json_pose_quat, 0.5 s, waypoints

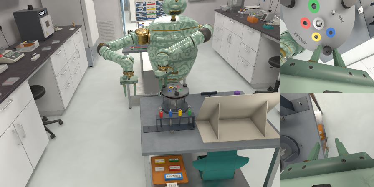R 480 -348 146, 20 0 -98, 0 -100 0, 50. L 429 -126 160, 1 0 -100, 66 -75 1, 38. Base. Camera 1685 -284 821, -87 0 -49, 4 100 -7
{"right": {"position": [0.480, -0.348, 0.146], "rotation": [0.002, -0.995, -0.001, -0.101], "gripper": 0.050}, "left": {"position": [0.429, -0.126, 0.160], "rotation": [0.003, 0.936, 0.352, 0.002], "gripper": 0.038}, "base": [0.000, 0.000, 0.000]}

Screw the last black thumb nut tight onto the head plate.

{"left": {"rotation": [0.002, 0.948, 0.318, 0.002], "gripper": 0.000}}
